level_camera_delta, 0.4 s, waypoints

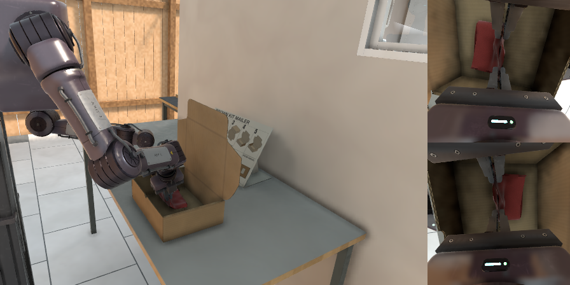R -139 604 1020, -1 92 40, 83 -21 52, 4. L -183 604 1089, 27 96 -2, -82 22 -52, 4. Base. Camera 1461, 2 34 94, 100 -6 0

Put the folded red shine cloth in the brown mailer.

R494506496495500508496 L495506497495500508499 B500500500
